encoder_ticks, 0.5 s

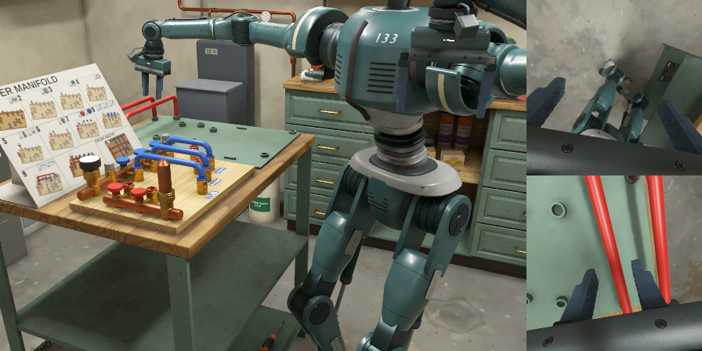R joints 49 92 -53 46 92 -81 -75, 275 -789 997, 7 -11 -99, 50 -86 13, 40. L joints 128 78 -87 129 -57 115 -86, 270 309 1186, 0 1 -100, 58 -82 0, 110. Torso joints 431. Base. Camera 968 781 1399, -55 -74 -39, -81 59 0
2608,3093,1446,2575,3095,1130,1192,40,3499,2935,1062,3514,1401,3357,1066,110,431,0,0,2048

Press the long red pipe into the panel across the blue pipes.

2576,3068,1415,2544,3132,1183,1178,40,3499,2935,1062,3514,1401,3357,1066,110,431,0,0,2048
